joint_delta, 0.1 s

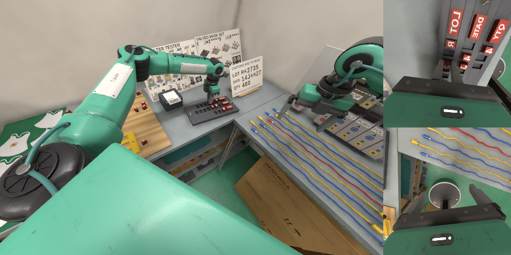R joints 98 37 -85 104 -81 98 -112, 560 -142 232, 0 0 -100, 0 -100 0, 110. L joints 93 31 -109 69 99 -76 -3, 727 251 49, -1 0 -100, -63 -78 0, 19. Torso joints 628. Base. Head 29 51. Camera 123 38 563, 55 31 -78, 49 -87 0

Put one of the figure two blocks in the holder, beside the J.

L494498500496497504500481 B500500500
